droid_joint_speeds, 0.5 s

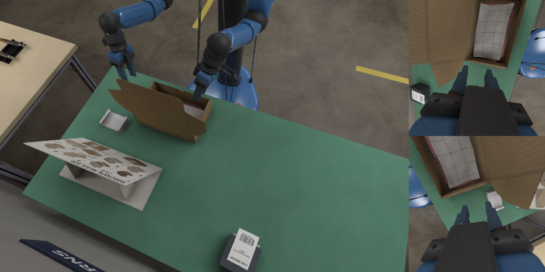R joints 7 14 102 11 -100 -87, 563 -231 1015, 28 16 -95, 96 -13 26, 40. L joints -9 16 105 12 -102 -81, 564 95 1051, 28 -25 -93, -96 4 -29, 40. Torso joints 802. Base. Camera 1056 360 1850, -38 -20 -90, -37 93 -5

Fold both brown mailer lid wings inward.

[0.28, 0.70, -0.74, 0.39, -0.34, -0.13, 0.57, 0.32, 0.63, -0.73, 0.47, -0.29, -0.14, 0.57, 0.000, 0.000, 0.000, 0.000]
